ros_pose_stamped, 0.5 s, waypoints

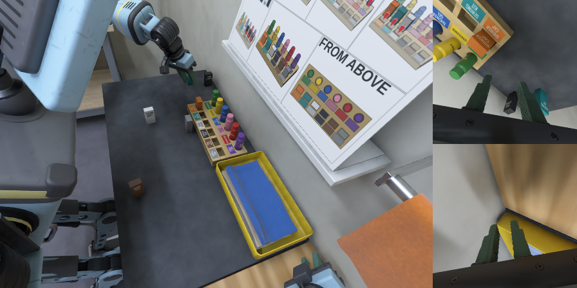R 656 -386 866, 62 49 -61, -71 0 -71, 20. L 558 322 917, 39 1 -92, -49 85 -20, 42. Base. Camera 348 -407 1440, 29 58 -77, 93 -35 9
right_pose: {position: {x: 0.6558, y: -0.3856, z: 0.8660}, orientation: {x: -0.700, y: 0.563, z: -0.096, w: 0.430}}
right_gripper: {position: 0.0196}
left_pose: {position: {x: 0.5577, y: 0.3220, z: 0.9169}, orientation: {x: -0.273, y: 0.941, z: -0.051, w: 0.195}}
left_gripper: {position: 0.0423}
base: {forward: 0.0000, left: 0.0000, turn_left: 0.000}

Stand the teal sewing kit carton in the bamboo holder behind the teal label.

right_pose: {position: {x: 0.6559, y: -0.3854, z: 0.8656}, orientation: {x: -0.700, y: 0.563, z: -0.095, w: 0.429}}
left_pose: {position: {x: 0.5741, y: 0.3888, z: 0.9146}, orientation: {x: -0.512, y: 0.853, z: -0.091, w: 0.039}}
base: {forward: 0.0000, left: 0.0002, turn_left: 0.000}
